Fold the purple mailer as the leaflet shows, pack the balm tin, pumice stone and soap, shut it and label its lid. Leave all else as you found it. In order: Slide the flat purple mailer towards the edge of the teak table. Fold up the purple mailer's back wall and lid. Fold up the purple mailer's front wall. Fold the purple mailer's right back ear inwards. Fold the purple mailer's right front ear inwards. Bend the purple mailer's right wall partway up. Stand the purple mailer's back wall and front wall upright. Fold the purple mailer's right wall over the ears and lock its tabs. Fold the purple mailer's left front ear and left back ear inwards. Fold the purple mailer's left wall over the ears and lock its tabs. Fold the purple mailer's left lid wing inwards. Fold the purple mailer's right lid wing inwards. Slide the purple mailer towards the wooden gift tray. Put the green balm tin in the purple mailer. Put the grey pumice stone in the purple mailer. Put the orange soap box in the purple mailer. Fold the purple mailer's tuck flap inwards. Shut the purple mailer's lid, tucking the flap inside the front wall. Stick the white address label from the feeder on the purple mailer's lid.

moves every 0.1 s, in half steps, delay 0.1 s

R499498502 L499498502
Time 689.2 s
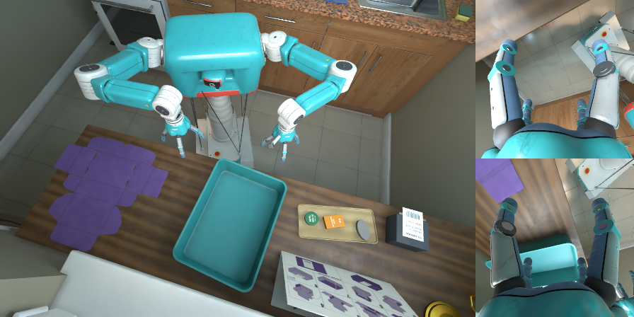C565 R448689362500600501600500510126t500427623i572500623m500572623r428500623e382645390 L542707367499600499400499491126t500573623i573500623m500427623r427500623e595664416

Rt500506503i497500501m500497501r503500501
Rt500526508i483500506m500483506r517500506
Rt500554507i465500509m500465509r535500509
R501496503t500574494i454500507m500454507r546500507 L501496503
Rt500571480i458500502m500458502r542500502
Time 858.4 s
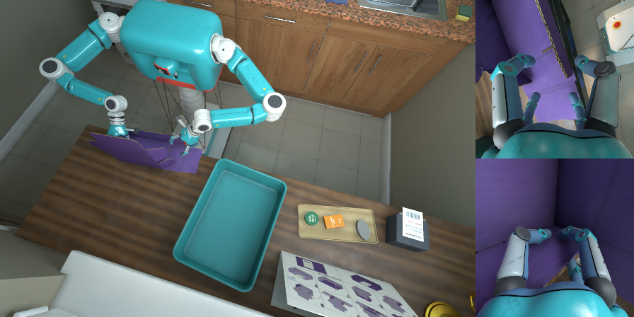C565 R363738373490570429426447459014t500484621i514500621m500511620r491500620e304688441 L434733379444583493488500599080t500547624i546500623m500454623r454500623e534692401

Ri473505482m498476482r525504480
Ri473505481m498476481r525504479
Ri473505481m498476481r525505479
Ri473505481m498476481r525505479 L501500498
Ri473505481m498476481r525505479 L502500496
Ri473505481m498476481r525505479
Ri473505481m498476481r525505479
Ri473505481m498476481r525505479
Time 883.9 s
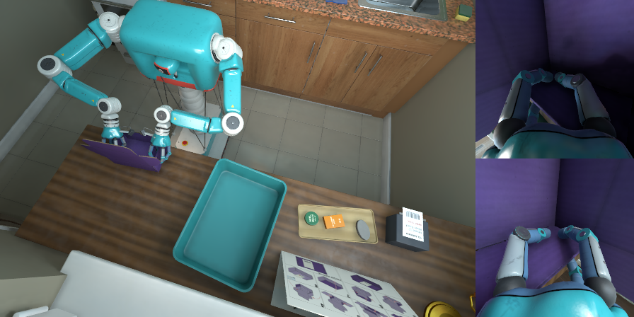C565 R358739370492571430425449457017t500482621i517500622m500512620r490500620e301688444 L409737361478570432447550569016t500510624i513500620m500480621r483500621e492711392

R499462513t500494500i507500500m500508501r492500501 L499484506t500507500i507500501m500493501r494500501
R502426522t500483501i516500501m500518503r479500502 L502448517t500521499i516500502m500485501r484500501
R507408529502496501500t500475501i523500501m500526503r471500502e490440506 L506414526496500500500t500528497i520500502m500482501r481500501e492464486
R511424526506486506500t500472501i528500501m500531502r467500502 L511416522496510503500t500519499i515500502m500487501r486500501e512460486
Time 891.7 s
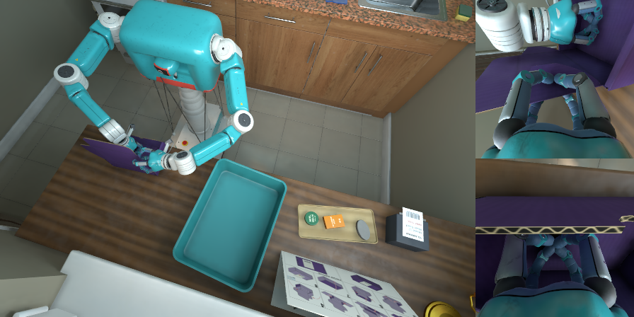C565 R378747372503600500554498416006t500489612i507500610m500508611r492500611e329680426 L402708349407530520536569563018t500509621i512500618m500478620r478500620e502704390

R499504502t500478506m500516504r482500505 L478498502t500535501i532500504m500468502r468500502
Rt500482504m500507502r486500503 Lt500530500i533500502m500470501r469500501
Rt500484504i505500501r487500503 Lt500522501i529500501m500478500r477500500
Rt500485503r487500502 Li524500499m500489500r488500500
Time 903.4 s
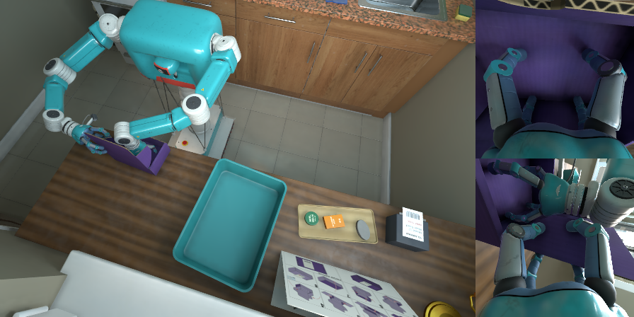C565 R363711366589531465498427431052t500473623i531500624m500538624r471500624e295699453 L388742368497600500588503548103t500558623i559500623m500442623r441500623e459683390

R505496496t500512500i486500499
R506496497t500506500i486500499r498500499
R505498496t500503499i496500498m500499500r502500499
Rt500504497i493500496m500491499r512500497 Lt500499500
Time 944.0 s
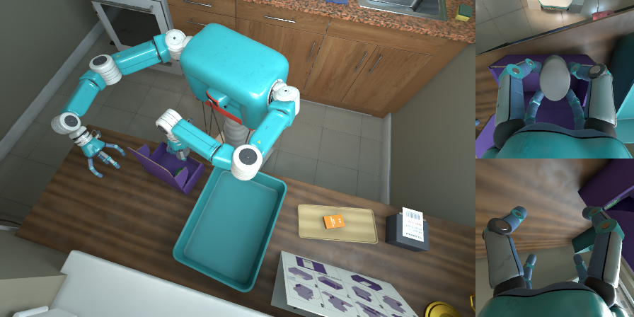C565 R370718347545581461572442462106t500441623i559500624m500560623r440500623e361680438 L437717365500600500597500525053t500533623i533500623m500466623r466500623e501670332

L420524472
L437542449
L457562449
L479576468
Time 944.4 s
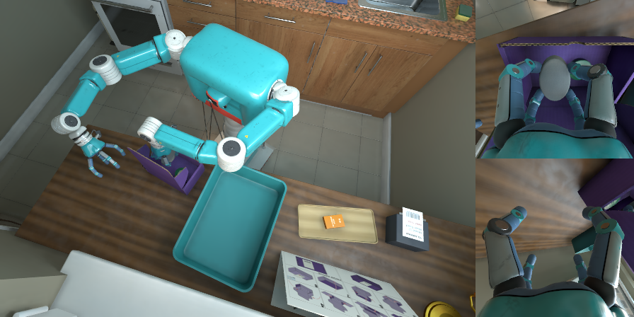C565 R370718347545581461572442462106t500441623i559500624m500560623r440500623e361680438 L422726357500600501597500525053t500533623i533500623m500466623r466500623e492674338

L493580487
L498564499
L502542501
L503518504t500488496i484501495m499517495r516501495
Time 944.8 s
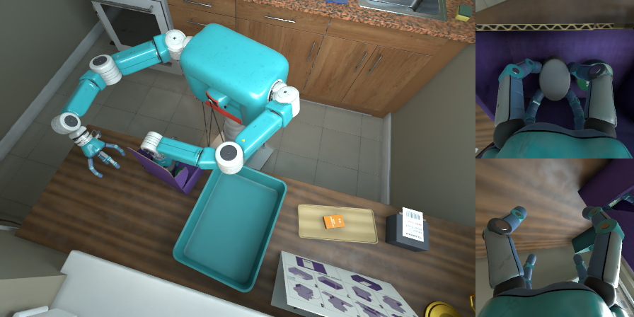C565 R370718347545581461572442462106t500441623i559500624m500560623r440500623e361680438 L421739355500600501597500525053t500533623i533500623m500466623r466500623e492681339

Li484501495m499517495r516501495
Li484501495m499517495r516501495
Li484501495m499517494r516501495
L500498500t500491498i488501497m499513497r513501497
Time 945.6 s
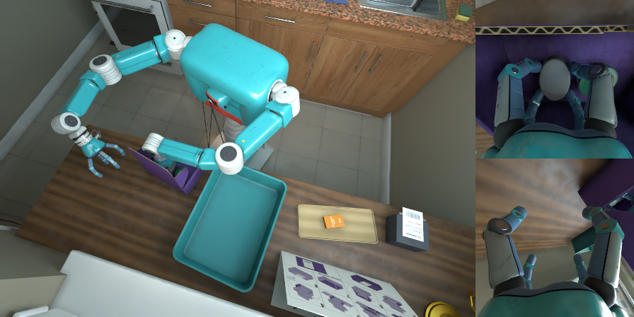C565 R370718347545581461572442462106t500441623i559500624m500560623r440500623e361680438 L421741355500600500597500525056t500534623i535500623m500465623r465500623e492683339

Lt500504500i504500500m500496500r496500500
Lt500506500i506500500m500495500r494500500
Li504500500r496500500
Li503500500
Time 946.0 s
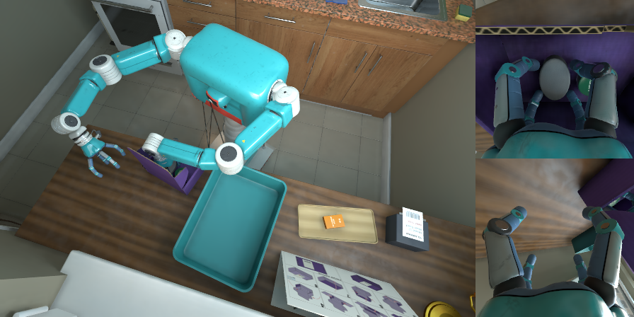C565 R370718347545581461572442462106t500441623i559500624m500560623r440500623e361680438 L421741355500600500597500525065t500539623i539500623m500461623r460500623e492683339

hold
hold
hold
L501452503t500508500i508500500m500491500r492500500e501470498
L504408505t500513500i513500500m500487500r487500500e506446494
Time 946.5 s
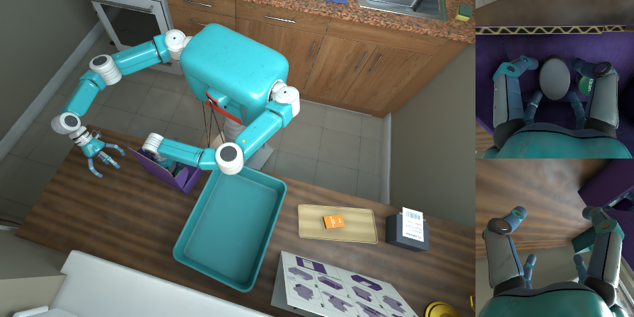C565 R370718347545581462572442462106t500441623i559500624m500560623r440500623e361680438 L421738355500600500597500525071t500543623i542500623m500458623r458500623e492681338

L513394518t500511500e508442493
L527412533r493500500e515454490
L547436551e523466483
L567458557e531478476
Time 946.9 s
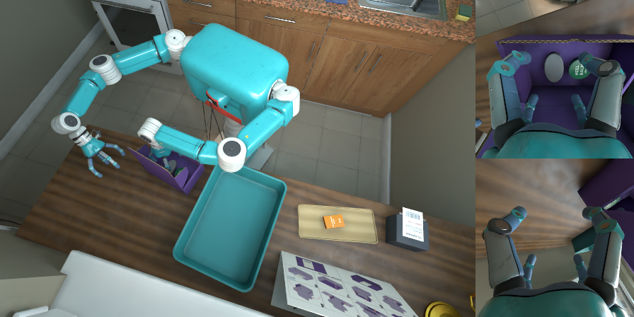C565 R370718347545581461572442462106t500441623i559500624m500560623r440500623e361680438 L427719362499600500597501525093t500553623i553500623m500447623r447500623e495670336

L583472523
L593478480
L595482456
L594482449
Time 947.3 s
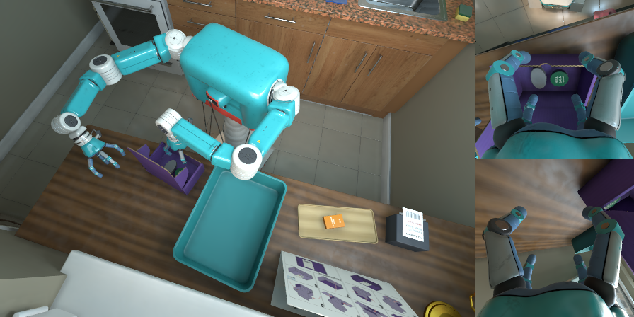C565 R370718347545581461572442462106t500441623i559500624m500560623r440500623e361680438 L446715360499600500597501525094t500553623i554500623m500447623r447500623e510668326

L594484449
L595484447
L592482448
L594484449500498500500e607486483
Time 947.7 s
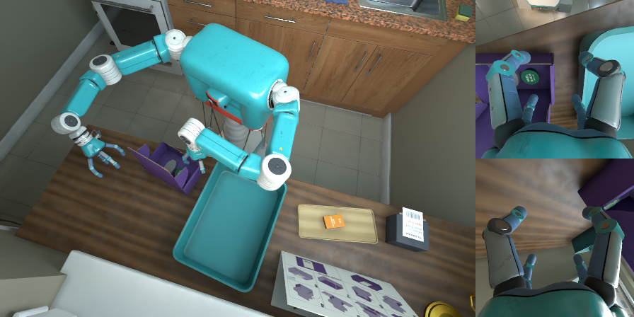C565 R370718347545581461572442462106t500441623i559500624m500560623r440500623e361680438 L466712349499600500597501525094t500553623i554500623m500447623r447500623e532668319

L595486452500496500500
L598490454500492500500
L598492458498490499500
L599494461499488497500
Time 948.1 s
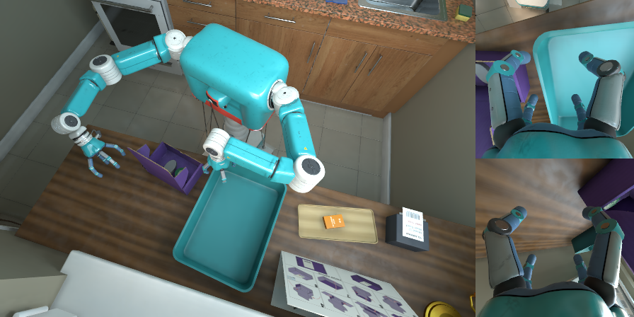C565 R370718347545581461572442462106t500441623i559500624m500560623r440500623e361680438 L484710339499600500596501529094t500553623i554500623m500447623r447500623e551666318

L599496461501486498500
L602498460500484500500
L602498460500484500500
L601498462500486500500
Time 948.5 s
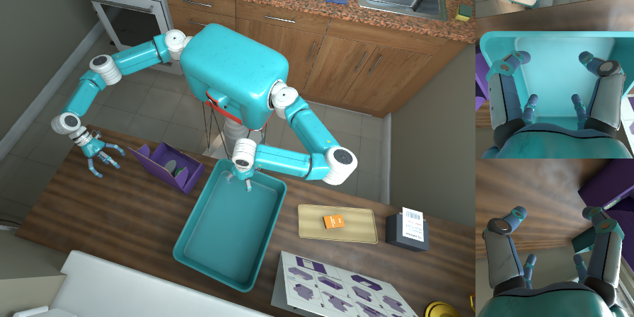C565 R370718347545581461572442462106t500441623i559500624m500560623r440500623e361680438 L509710329499600500591501540094t500553623i554500623m500447623r447500623e581663327

L601498462501486498500
L601496462499484497500
L600496459498484499500
L599496461500486500500
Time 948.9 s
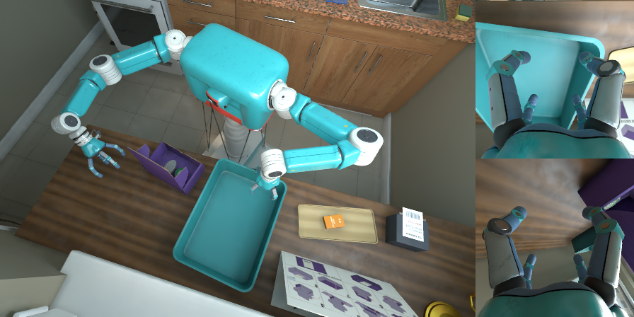C565 R370718347545581461572442462106t500441623i559500624m500560623r440500623e361680438 L527710322500600499587501549094t500553623i554500623m500447623r447500623e596659339

L601498462500486500500
L601498462500484500500
L601496462500484500500
L602496460498486499500
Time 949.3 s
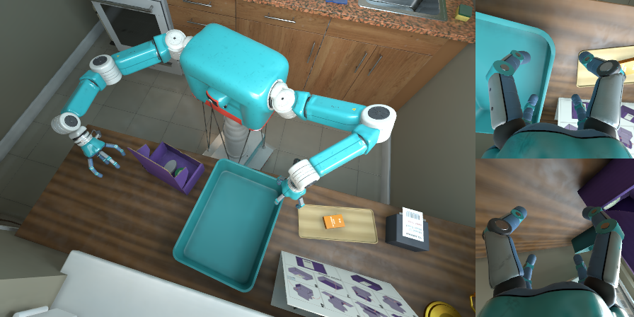C565 R370718347545581461572442462106t500441623i559500624m500560623r440500623e361680438 L549710313499600500581501559094t500553623i554500623m500447623r447500623e607651355

L602498460498486499500e516488538
L599498461500484500500
L599498461500484500500
L601498462499486497500
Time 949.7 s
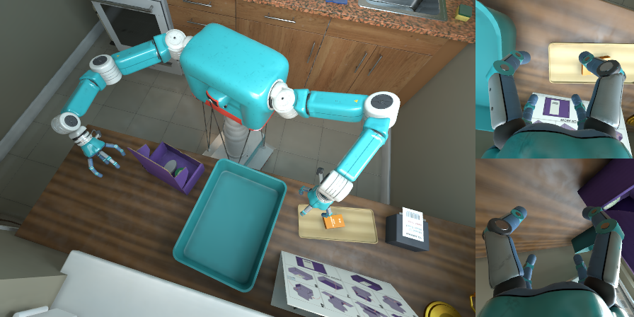C565 R370718347545581461572442462106t500441623i559500624m500560623r440500623e361680438 L570710304499600500574501567094t500553623i554500623m500447623r447500623e611648364

L601500462499486497500
L596508462500486500500
L579536468500488500500
L555568478498492499500
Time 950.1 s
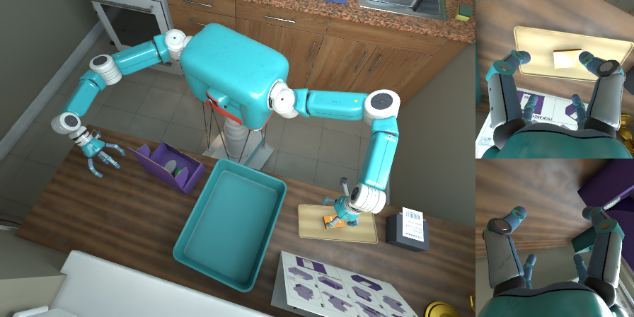C565 R370718347545581461572442462106t500441623i559500624m500560623r440500623e361680438 L593713295499600500566501575094t500553623i554500623m500447623r447500623e611648365

L529590489
L510594499500498500500
L501560503
L499520502
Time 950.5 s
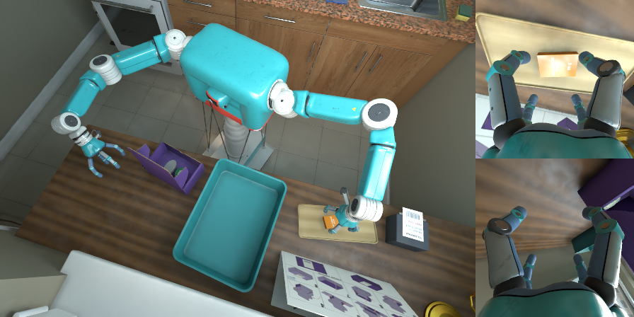C565 R370718347545581461572442462106t500441623i559500624m500560623r440500623e361680438 L597731293499600500564501577094t500553623i554500623m500447623r447500623e610651360

hold
hold
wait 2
L505518503498496499500
L510542503498492499500
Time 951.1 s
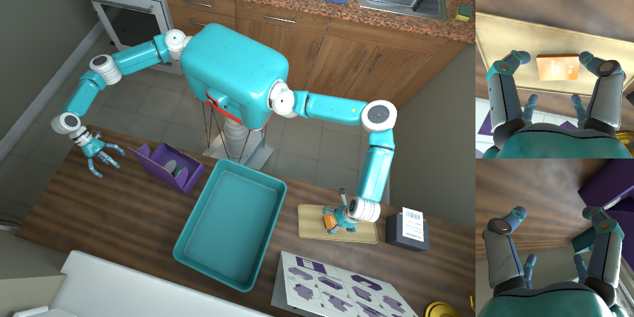C565 R370718347545581461572442462106t500441623i559500624m500560623r440500623e361680438 L597731294499600500564501577094t500553623i554500623m500447623r447500623e610651360

L507546504500494500500
L504536502
L500520500
hold
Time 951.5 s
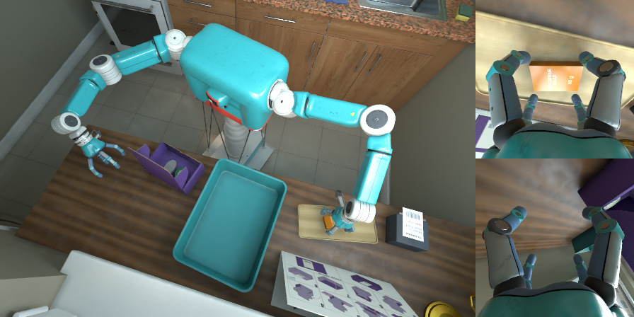C565 R370718347545581461572442462106t500441623i559500624m500560623r440500623e361680438 L598741294499600499561501579094t500553623i554500623m500447623r447500623e609653357

L501498503
hold
Lt500494500i496500500m500504500r504500500
Lt500493500i495500500m500505500r505500500
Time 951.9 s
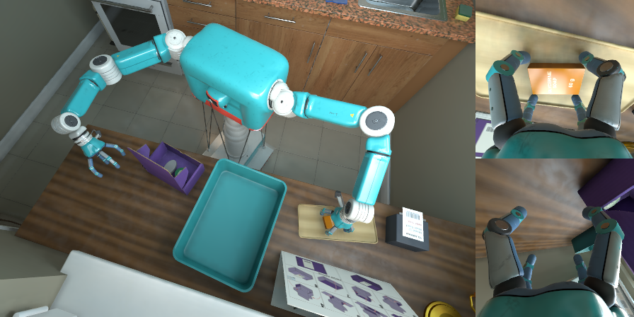C565 R370718347545581461572442462106t500441623i559500624m500560623r440500623e361680438 L598741294500600499561501579093t500553623i554500623m500447623r447500623e609653357

Li495500500m500505500r505500500
Lt500498500i495500500m500505500r505500500
Li495500500m500505500r505500500
Li495500500m500505500r505500500
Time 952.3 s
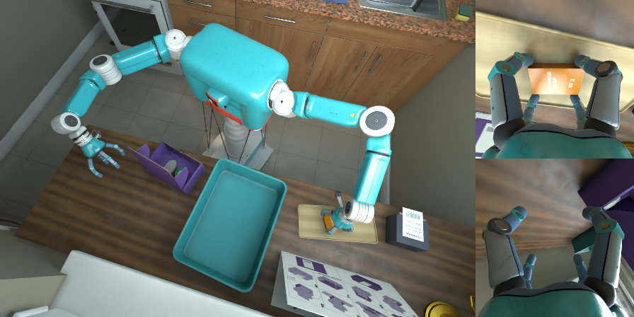C565 R370718347545581461572442462106t500441623i559500624m500560623r440500623e361680438 L598741294500600499561501579082t500547623i548500623m500452623r452500623e609653357

Lt500498500i495500500m500505500r505500500
Lt500496500i495500500m500505500r505500500
Lt500495500i495500500m500505500r505500500
Lt500495500i501500500m500501500r505500500
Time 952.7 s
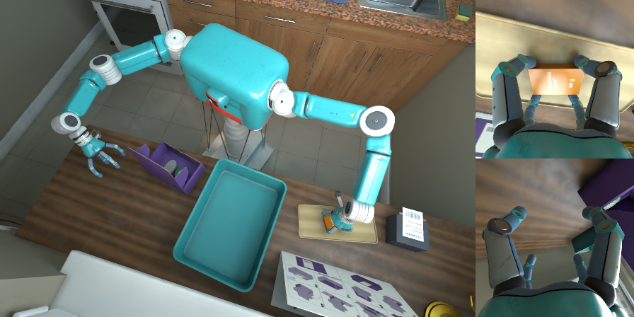C565 R370718347545581461572442462106t500441623i559500624m500560623r440500623e361680438 L598741294500600499561501579074t500545623i544500623m500457623r457500623e609653357

Lt500498500i497500500m500503500r503500500
Lt500494499i489500498m500510498r510500498
Lt500489498i481500497m500518497r516500497
Lt500488498i481500496m500519496r518500496
Li482500497m500517497
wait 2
L500452500
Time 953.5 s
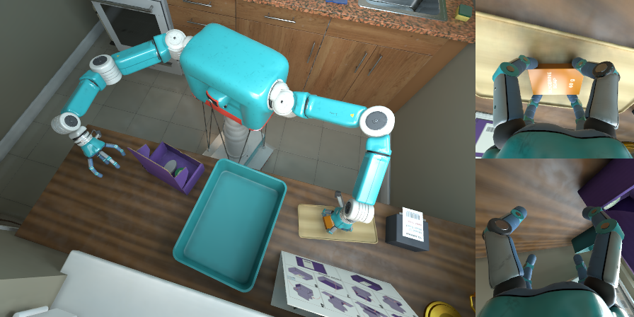C565 R370718347545581461572442462106t500441623i559500624m500560623r440500623e361680438 L598741294500600499561501579070t500542623i542500623m500459623r460500623e609653357

L500408500
L501386503
L496390503
L478402511500504500500e509490525
